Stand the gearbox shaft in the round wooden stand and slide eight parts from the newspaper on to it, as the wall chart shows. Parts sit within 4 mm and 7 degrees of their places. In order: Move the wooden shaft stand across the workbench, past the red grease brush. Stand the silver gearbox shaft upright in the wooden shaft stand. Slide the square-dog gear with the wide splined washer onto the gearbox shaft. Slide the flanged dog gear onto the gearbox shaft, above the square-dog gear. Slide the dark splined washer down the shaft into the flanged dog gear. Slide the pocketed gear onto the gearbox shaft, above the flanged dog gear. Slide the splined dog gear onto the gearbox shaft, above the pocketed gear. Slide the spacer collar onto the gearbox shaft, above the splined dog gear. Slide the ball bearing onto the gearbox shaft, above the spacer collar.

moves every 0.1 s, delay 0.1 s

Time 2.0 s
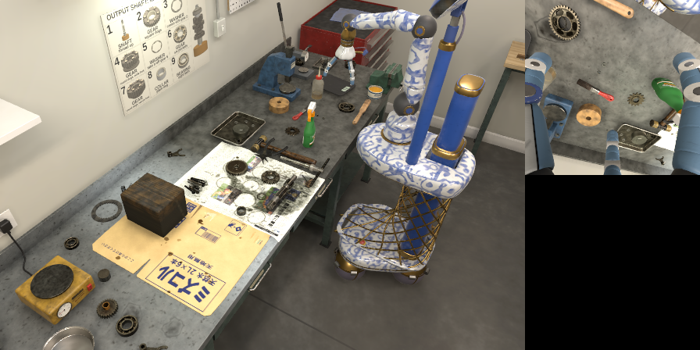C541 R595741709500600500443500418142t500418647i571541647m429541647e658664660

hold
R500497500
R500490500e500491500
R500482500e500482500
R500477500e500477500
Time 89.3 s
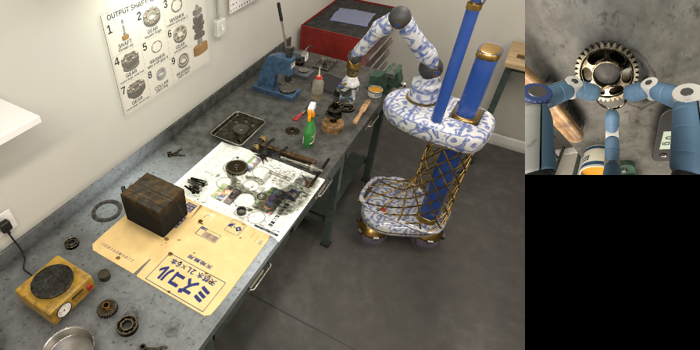C541 R615796746500600500477500597030t500476632i519511632m479511632e649671707

R486460472500494499500
R483461468500493499500
R483461468500493500500e523490485
R483460468500493500500
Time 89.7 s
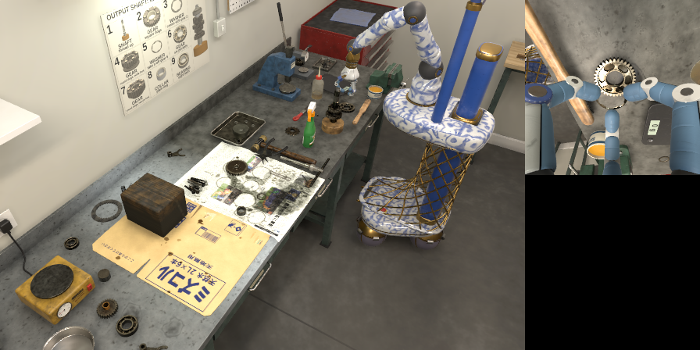C541 R610779735500600500470500595030t500476632i519511632m479511632e661664701

R483460467500493500500i497498498m503499498
R483461467500493500500
R483461467500493499500
R483462467500493499500
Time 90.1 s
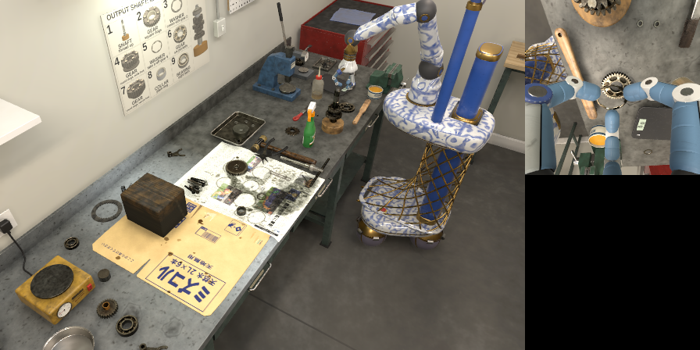C541 R602763722499600500460500592030t500476632i519511632m479512632e669660697

R483466467500493500500
R485477470500495500500
R487488475499496500500
R492496484
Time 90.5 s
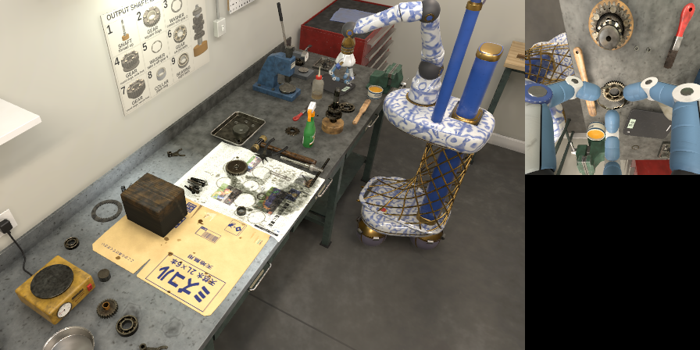C541 R596749709500600501452499588031t500476632i519511632m479512631e671660695

R496499494
hold
R500500500
hold
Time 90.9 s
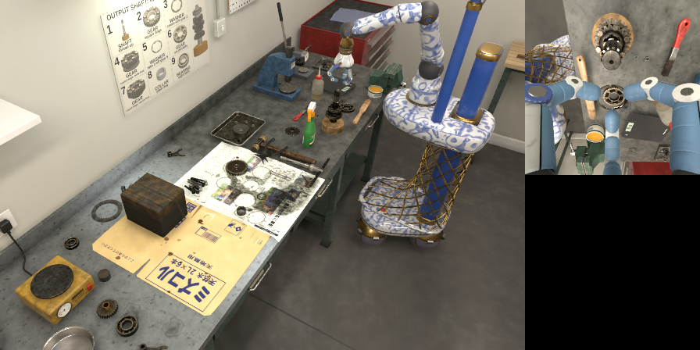C541 R593748705500600500450500587031t500476632i519511632m479512631e670661693

hold
R495501490
R490504481i497498499m504498498
R488508479e490511485
R491511485
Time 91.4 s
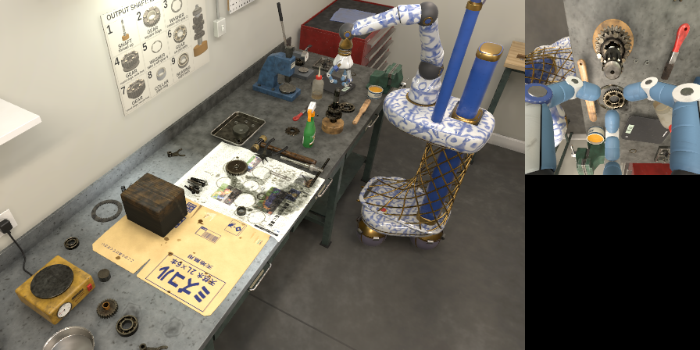C541 R590749700500600500450500587030t500476632i519511633m479512631e667664690

R495513492
R499515497
R500516500
R501516500
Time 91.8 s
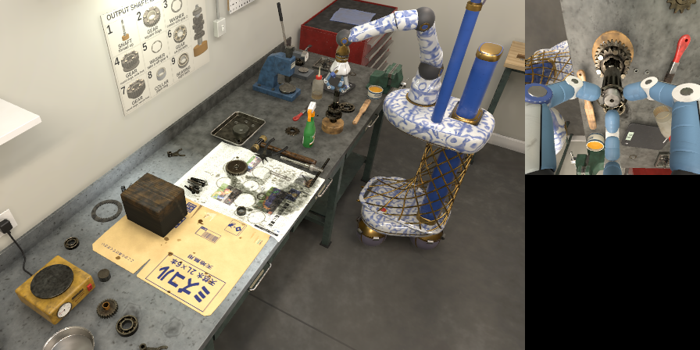C541 R588754697500600500450500587030t500476632i519511633m480512631e665666687

R501519501495500503500
R501521502489500506500
R501522503486500508500
R501521503487500508500
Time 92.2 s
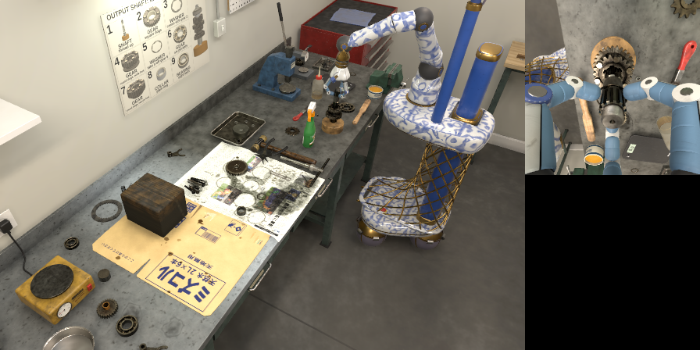C541 R589763697496600492450505587030t500476632i519511633m480512631e664666689

R501515501492500505500
R500509500
R499505498500500500500
R499504498502500499500
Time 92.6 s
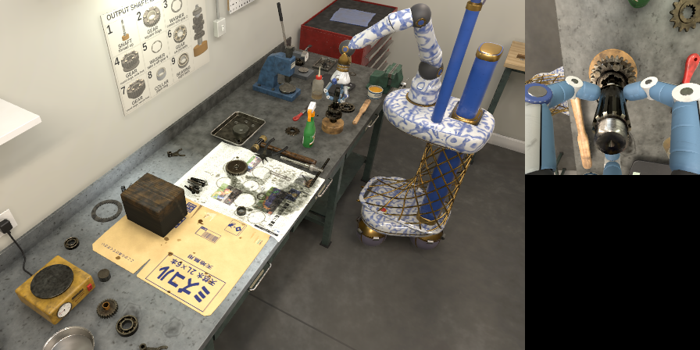C541 R589769697489597481450511586030t500476632i520511633m480512631e663665694

R499504498507500497500
R499505499511500494500
R500505499512500493500
R500505500511500493500
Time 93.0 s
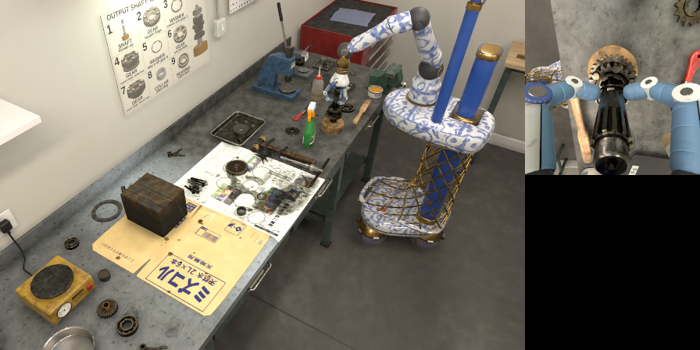C541 R588771697493599489450506586030t500476632i519511633m480512631e661667690

R501503500508500496500
R500501500
hold
Rm503497497
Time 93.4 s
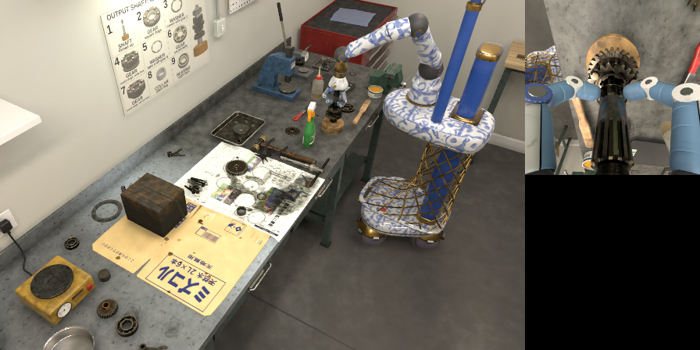C541 R589773697500600500450500587030t500476632i520511633m480512631e659671684

Rt500502500m503497498
Rt500497504i502502504m498500504
Rt500482512i520512514m481511515
Rt500459516i535521516m461523517
